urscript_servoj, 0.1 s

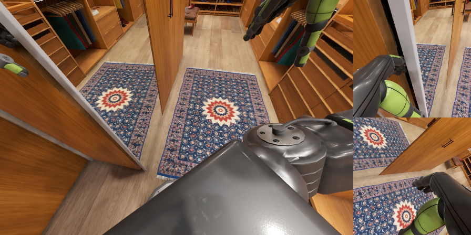R joints 56 118 14 127 124 -101 37, 191 -344 1232, 4 -12 -99, 100 -8 5, 96, tips 15 -12 123, 21 106 124, 4 106 125, -13 107 122, -28 104 102. L joints 128 49 -87 113 91 -67 79, 451 87 1229, 14 -48 -87, -99 1 -17, 96, tips 15 12 123, 25 -111 122, 4 -106 125, -13 -107 122, -28 -104 102. Torso joints 378. Camera 82 -40 1337, 49 -33 -81, -55 -84 0
servoj([0.9762, 2.0601, 0.2405, 2.2175, 2.1655, -1.7651, 0.6464]) # right
rq_move(0) # right
set_thumb([0.015, -0.012, 0.123]) # right
set_index([0.021, 0.106, 0.124]) # right
set_middle([0.004, 0.106, 0.125]) # right
set_ring([-0.013, 0.107, 0.122]) # right
set_little([-0.028, 0.104, 0.102]) # right
servoj([2.2413, 0.8635, -1.5263, 1.9755, 1.5930, -1.1690, 1.3766]) # left
rq_move(0) # left
set_thumb([0.015, 0.012, 0.123]) # left
set_index([0.025, -0.111, 0.122]) # left
set_middle([0.004, -0.106, 0.125]) # left
set_ring([-0.013, -0.107, 0.122]) # left
set_little([-0.028, -0.104, 0.102]) # left
set_torso([0.378])

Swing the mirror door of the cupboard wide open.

servoj([0.9717, 2.0630, 0.2441, 2.2210, 2.1682, -1.7603, 0.6492]) # right
servoj([2.2549, 0.8178, -1.5341, 1.9758, 1.6234, -1.1411, 1.3668]) # left
set_index([0.029, -0.107, 0.124]) # left
